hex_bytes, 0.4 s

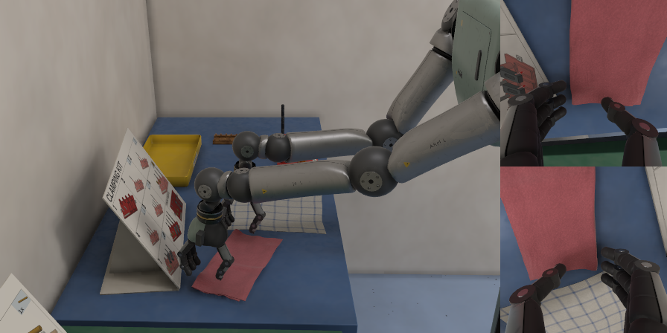R -41 808 1318, -10 99 -1, -93 -9 37, 52, tips 0 -36 145, 23 34 146, 0 34 147, -23 34 146. L -120 807 1114, -11 99 3, 92 11 -38, 53, tips 0 36 145, 23 -34 146, 0 -34 146, -23 -34 147. Base. Camera 1699, -1 43 90, 100 2 0

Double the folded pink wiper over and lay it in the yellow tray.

8CB7FF75081881C5498FF8008008008008008008008008008008008007359966C08127B4A1E8F8800800800800800800800800800800800800800800800
